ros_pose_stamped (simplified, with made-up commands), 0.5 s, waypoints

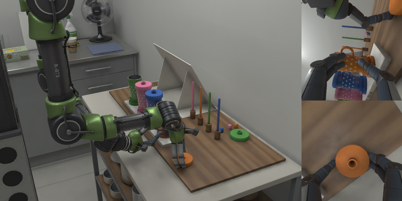R 484 -198 931, 14 -10 -98, -58 -82 0, 74, tips 0 -45 145, 12 46 146, -12 46 147. L 448 -60 997, 98 17 14, 13 2 -99, 29, tips 0 24 146, 12 -23 147, -12 -23 147. Base. Camera -38 -1155 1698, 35 83 -43, 91 -40 -4
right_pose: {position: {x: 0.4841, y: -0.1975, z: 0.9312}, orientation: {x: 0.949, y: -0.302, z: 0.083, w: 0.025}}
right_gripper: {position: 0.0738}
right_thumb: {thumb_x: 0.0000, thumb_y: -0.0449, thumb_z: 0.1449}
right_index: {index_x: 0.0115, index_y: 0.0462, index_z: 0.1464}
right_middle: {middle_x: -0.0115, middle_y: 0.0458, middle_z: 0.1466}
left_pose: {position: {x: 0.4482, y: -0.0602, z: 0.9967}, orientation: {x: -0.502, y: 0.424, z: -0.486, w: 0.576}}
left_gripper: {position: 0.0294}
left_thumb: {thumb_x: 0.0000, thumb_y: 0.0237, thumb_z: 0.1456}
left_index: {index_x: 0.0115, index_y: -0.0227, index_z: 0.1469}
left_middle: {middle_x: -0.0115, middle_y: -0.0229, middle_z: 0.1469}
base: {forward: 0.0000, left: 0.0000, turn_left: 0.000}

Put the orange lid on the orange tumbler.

right_pose: {position: {x: 0.4875, y: -0.1811, z: 1.0103}, orientation: {x: 0.958, y: -0.271, z: 0.089, w: 0.016}}
right_gripper: {position: 0.0585}
right_thumb: {thumb_x: 0.0000, thumb_y: -0.0299, thumb_z: 0.1439}
right_index: {index_x: 0.0115, index_y: 0.0337, index_z: 0.1463}
right_middle: {middle_x: -0.0115, middle_y: 0.0333, middle_z: 0.1464}
left_pose: {position: {x: 0.4484, y: -0.0604, z: 0.9967}, orientation: {x: -0.502, y: 0.424, z: -0.485, w: 0.577}}
left_gripper: {position: 0.0296}
left_thumb: {thumb_x: 0.0000, thumb_y: 0.0239, thumb_z: 0.1456}
left_index: {index_x: 0.0115, index_y: -0.0224, index_z: 0.1469}
left_middle: {middle_x: -0.0115, middle_y: -0.0228, middle_z: 0.1470}
